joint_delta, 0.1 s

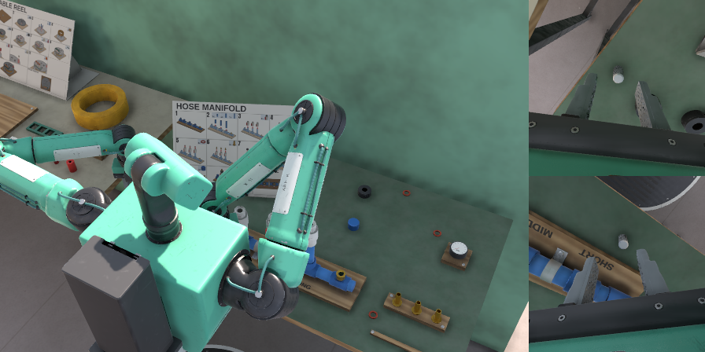R joints 127 -4 -118 134 -77 44 79, 268 27 91, 0 0 -100, -69 73 0, 46. L joints 107 90 -117 134 -97 83 -106, 364 408 65, -1 0 -100, 49 -87 0, 46. Torso joints 546. Base. Camera -547 -646 1443, 59 37 -71, 49 -87 -5

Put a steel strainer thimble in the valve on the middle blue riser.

R478471462497439472543500 L495502498497492496497500 B500500500
